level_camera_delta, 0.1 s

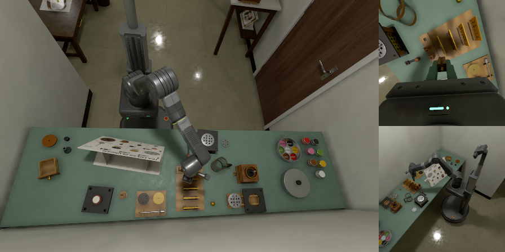R 146 991 115, 14 99 -4, -33 1 -94, 20. Base. Camera 2003, 13 92 37, 99 -14 0

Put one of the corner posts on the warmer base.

R452504478500517500481 B500500500
